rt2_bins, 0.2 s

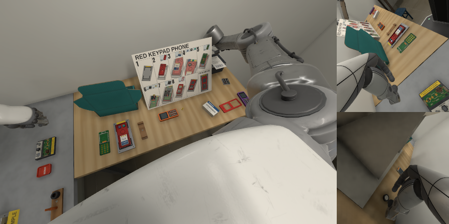R 673 -511 833, 23 -2 -97, 8 100 0, 12, tips 16 31 122, 18 70 124, 7 47 80, -11 44 71. L 562 338 958, 29 19 -94, 16 96 24, 2, tips 17 -37 122, 19 -64 124, 7 -47 81, -11 -43 71. Base. Head -29 60. Camera 114 -33 1443, 43 -24 -87, -48 -87 0

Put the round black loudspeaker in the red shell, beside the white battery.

0 128 130 123 128 128 128 227 128 128 128 128 128 128 128 128 128 128 128 128 128 128 128 128 128 128 249 128 128 128 128 128 128 128 128 128 128 128 128 128 128 128 128 128
